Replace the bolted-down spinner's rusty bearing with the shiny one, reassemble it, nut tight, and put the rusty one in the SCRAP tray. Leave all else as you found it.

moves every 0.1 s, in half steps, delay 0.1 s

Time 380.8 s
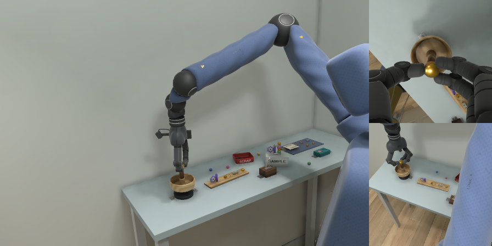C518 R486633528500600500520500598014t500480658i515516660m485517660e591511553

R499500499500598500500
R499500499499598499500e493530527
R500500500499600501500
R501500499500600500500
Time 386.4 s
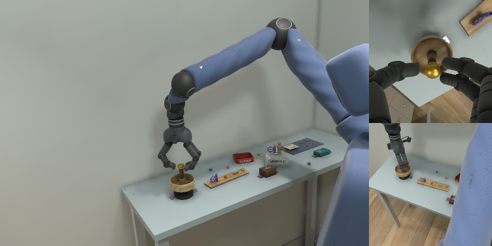C518 R485634529500600500599500487034t500471659i515528660m485528660e590515555

R500498494500402500500
R501498496501402501500e503476469
R503498494501402501500
R503496494501400501500
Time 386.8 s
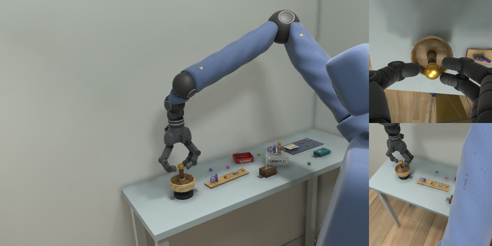C518 R485634528500600500581500558034t500471659i515528660m485528660e590508549

R501498496500398500500e500474466
R503498497500398500500
R504498496501398501500
R503498497501402501500
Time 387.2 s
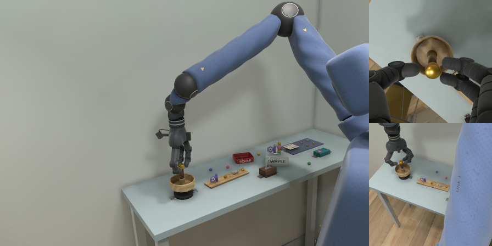C518 R486634528500600500518500598034t500471659i515528660m485528660e591502540

R501496499500436500500
R500498497500476500500
hold
hold
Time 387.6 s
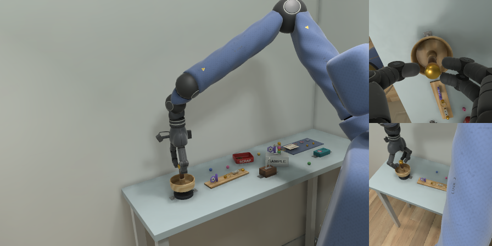C518 R486634528500600500479500598034t500471659i515528660m485528660e591499536

Rt500506500i500497500m500497500
Rt500507500i500495500m500495500
hold
Ri500495500m500495500
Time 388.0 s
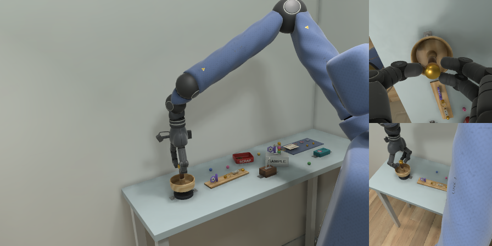C518 R486634528500600500479500598026t500476659i515525660m485525660e591499536

Rt500502500i500495500m500495500
Ri500495500m500495500
Rt500503500i500495500m500495500
Rt500503500i500495500m500501500
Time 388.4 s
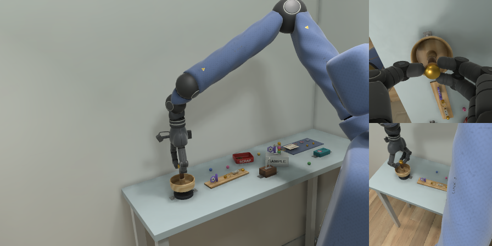C518 R486634528500600500479500598018t500479659i515519660m485520660e591499536

Rt500499500i500499500m500499500
Rt500502497i500497498m500496498
Rt500506495i500494496m500492496
Rt500508495i500493496m500492496
R501496496500506500500t500508496i500493496m500492496
R499496496500538500500t500508496i500493497e494528540
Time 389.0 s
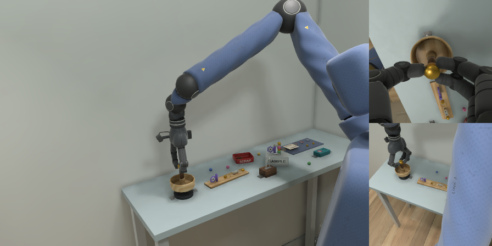C518 R486634528500600500479500598015t500480657i515518659m485518659e591499536

R499496496500576500500t500509495i500492496m500491496
R499496499500594500500
R497496497500600500500
R497496497500598500500t500510495i500491496m500491496
